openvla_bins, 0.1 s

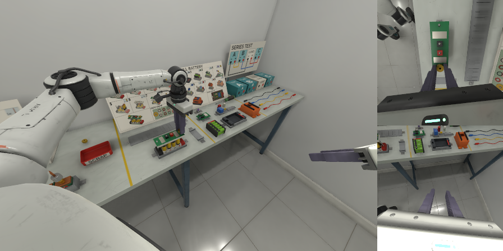R 423 97 401, -12 27 96, 98 -14 16, 36. L -41 20 622, 0 77 64, -63 -50 59, 23. Base. Head 27 40. Camera 515, 0 -77 -64

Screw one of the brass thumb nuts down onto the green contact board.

128 128 128 128 128 128 71 128 128 128 128 128 128 68 128 128 128 128 128
